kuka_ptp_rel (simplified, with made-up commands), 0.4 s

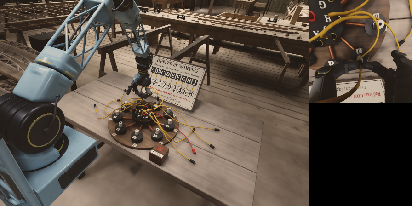R joints -2 50 4 93 0 37 -75, 780 74 958, 0 5 -100, 18 98 5, 7, tips 0 -17 157, 30 95 176, 0 14 160, -30 99 175. Torso joints 646. Base. Camera -121 -454 1621, 75 35 -56, 46 -88 6

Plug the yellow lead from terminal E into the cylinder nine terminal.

PTP_REL {A1 0.62, A2 0.64, A3 0.53, A4 -0.47, A5 0.30, A6 0.06, A7 -0.56}
GRIP(0.0)
